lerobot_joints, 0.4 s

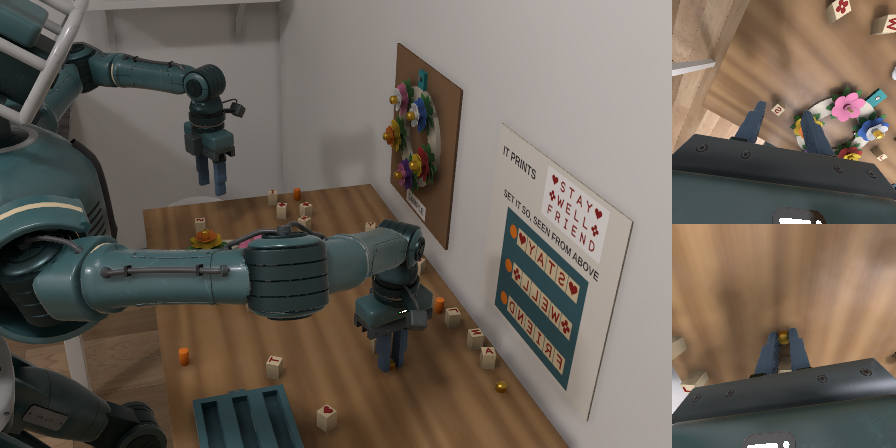R joints 108 44 -124 89 -76 70 -56, 510 -272 13, 0 0 -100, -100 -8 0, 15. L joints 104 63 -98 117 98 -92 68, 399 269 102, 0 0 -100, 26 -97 0, 50. Torso joints 267. Base. Camera 28 -1060 753, 39 79 -48, 90 -43 1
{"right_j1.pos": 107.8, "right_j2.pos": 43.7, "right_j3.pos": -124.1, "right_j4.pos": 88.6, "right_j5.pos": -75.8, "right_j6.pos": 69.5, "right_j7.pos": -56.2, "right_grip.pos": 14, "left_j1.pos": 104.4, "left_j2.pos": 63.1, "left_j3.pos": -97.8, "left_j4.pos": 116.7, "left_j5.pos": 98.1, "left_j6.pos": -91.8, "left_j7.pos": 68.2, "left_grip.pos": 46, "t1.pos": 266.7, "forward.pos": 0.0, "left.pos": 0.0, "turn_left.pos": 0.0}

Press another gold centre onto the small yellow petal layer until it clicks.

{"right_j1.pos": 109.9, "right_j2.pos": 44.0, "right_j3.pos": -123.7, "right_j4.pos": 89.1, "right_j5.pos": -74.5, "right_j6.pos": 71.6, "right_j7.pos": -56.7, "right_grip.pos": 8, "left_j1.pos": 104.3, "left_j2.pos": 63.1, "left_j3.pos": -97.8, "left_j4.pos": 116.7, "left_j5.pos": 98.0, "left_j6.pos": -91.7, "left_j7.pos": 68.2, "left_grip.pos": 46, "t1.pos": 267.5, "forward.pos": -0.1, "left.pos": 0.1, "turn_left.pos": 0.0}
